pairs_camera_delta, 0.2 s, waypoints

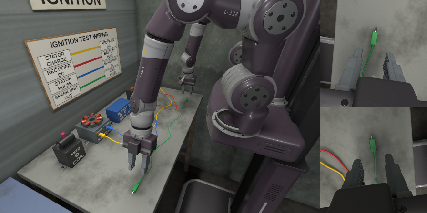R 168 -92 1015, 9 69 71, 92 21 -32, 36. L -72 200 534, -11 95 31, -92 -21 33, 36. Base. Camera 535, 1 -85 -53

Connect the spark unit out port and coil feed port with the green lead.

R: position x=+6 y=+41 z=+46 rotation rx=+0.0 ry=+0.0 rz=+0.1 | L: position x=-6 y=+58 z=+19 rotation rx=+0.0 ry=+0.0 rz=+0.0 | base forward=+0 left=+0 turn_left=+0.0
